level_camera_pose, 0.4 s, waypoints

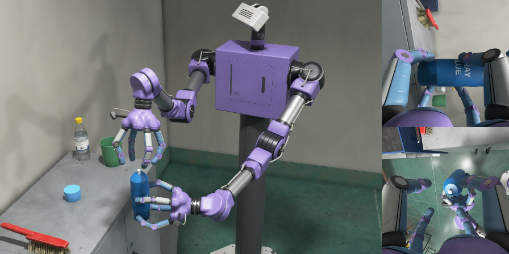R -195 782 1344, -11 94 -32, 88 24 40, 94, tips 0 -57 179, 57 0 179, 0 57 179, -57 0 178. L -192 963 1338, -99 0 10, -7 -73 -68, 85, tips 0 54 178, 51 4 177, -5 -51 177, -50 -6 177. Camera 1089, -1 44 90, 100 2 0
R451696586489594468588524540094t500500500i500500500m500500500r500500500 L452741585401500510493427432085t500500500i500500500m500500500r500500500

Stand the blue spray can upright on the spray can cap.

R451708586488592463588527539084t500503500i497500501m500497501r503500501 L452741585401500510493427432070t498477492i470479487m524530487r529525487
